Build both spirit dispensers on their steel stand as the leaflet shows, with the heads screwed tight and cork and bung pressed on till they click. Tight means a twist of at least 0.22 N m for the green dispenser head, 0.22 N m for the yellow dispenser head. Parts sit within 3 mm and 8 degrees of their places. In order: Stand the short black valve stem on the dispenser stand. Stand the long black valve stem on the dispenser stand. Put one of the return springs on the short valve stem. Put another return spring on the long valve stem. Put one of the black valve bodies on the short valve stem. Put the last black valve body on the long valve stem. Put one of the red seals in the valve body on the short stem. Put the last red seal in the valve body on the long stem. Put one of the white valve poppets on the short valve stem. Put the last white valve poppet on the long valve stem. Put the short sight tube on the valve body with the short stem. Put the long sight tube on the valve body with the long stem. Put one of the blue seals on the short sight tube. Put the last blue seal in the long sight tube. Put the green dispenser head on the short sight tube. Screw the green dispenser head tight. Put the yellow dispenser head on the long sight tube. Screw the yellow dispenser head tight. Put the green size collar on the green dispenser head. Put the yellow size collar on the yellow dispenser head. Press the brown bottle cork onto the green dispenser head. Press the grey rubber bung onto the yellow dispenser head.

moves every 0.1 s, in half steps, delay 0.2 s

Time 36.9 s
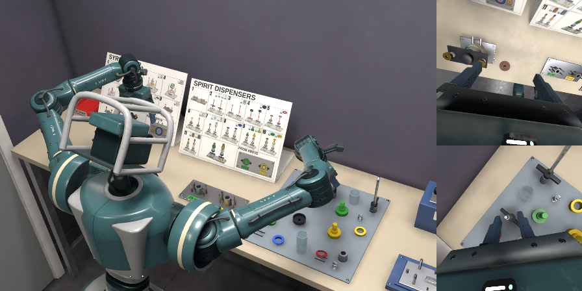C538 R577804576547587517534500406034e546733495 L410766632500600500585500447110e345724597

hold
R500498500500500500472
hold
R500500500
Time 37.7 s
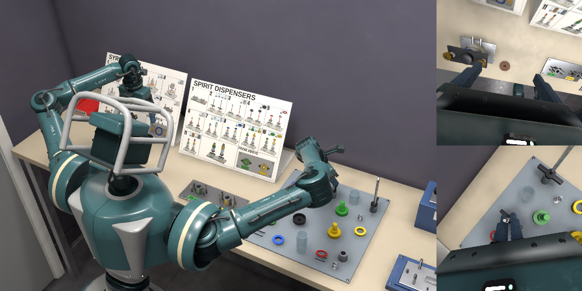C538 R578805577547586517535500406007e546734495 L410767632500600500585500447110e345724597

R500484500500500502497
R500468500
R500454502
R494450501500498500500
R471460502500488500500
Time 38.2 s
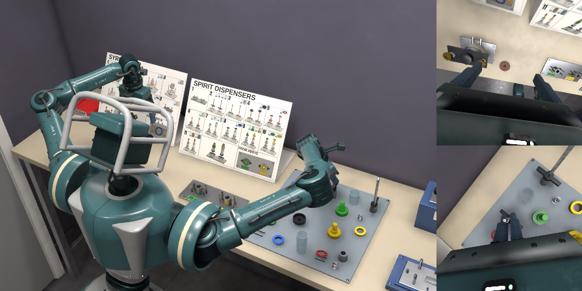C538 R578801577547587517535500406007e546733495 L410767632500600500585500447110e345724597

R444476503500478500500
R426484504500470500500
R415486506500464500500
R407488506500464500500e499482485
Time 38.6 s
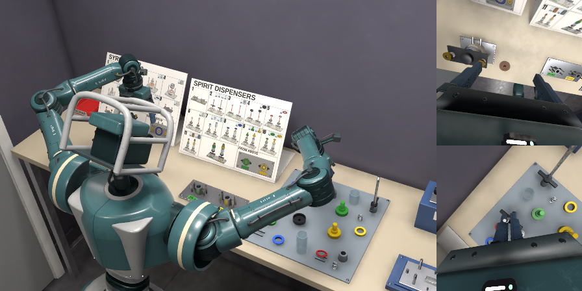C538 R571793577545587521543500410007e547729492 L410767632500600500585500447110e345724597

R407490504500464500500
R407492504500464502500
R407492504500464502500
R407494504500462500500
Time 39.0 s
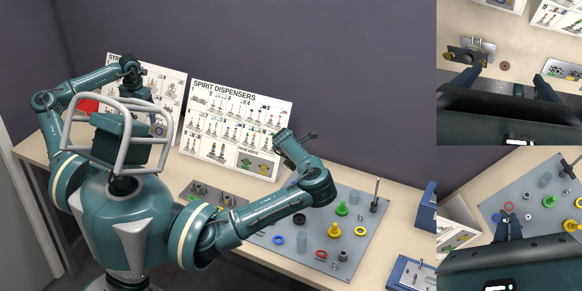C538 R552790578538586533566500424007e547726488 L410767632500600500585500447110e345724597

R407494504500462500500e495488507
R408496502500464502500
R406498502500464502500
R405502504500464500500
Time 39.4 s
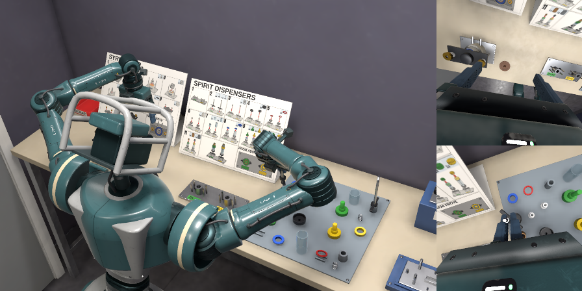C538 R532789579527586542584500446007e546724488 L410766632500600500585500447110e345724597

R405502504500464500500
R406502502500462502500e486492528
R406502502500462502500e486490530
R406504500500464500500e483494535
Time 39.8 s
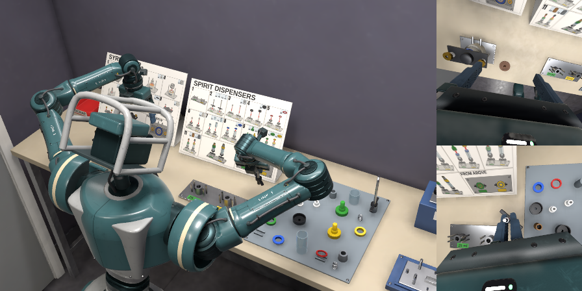C538 R511789579515587548596499471007e544723493 L410767632500600500585500447110e345724597

R406506500500464500500e482500539
R406508500500464502500e480500541
R406508500500464502500
R406510500500462500500
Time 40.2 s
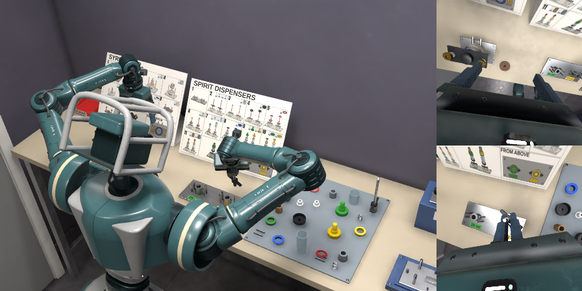C538 R490790580501587550600499499007e541722501 L410767632499600500585500447110e345724597

R410508500500464500500
R431506500500472502500
R453504499500482502500
R478502500500490500500e489496512
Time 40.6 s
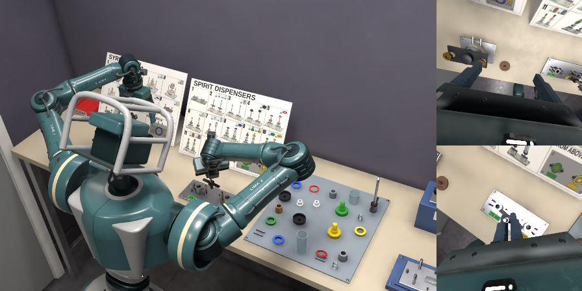C538 R469792580487587548596500526007e535723511 L410767632499600500585500447110e345724597

hold
R500500500
hold
R500500502
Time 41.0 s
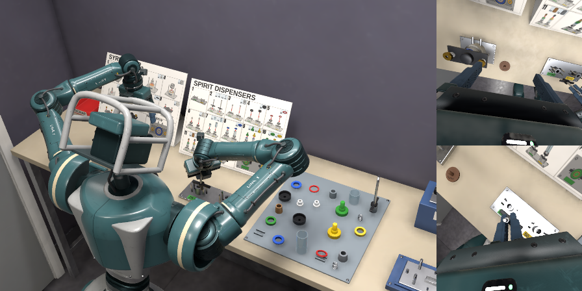C538 R463792580483587546594500535007e533722514 L410767632500600500585500447110e345724597

R495500515502502500500
R488500528
R484504540
R483508544502502502500
R488518530
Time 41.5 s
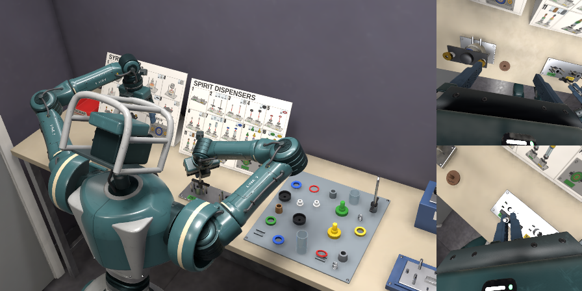C538 R462793583483587547594500534007e531723516 L410767632500600500585500447110e345724597

R496528511500500500500
R500530502
R500530500e496512507
R500528500e497510505
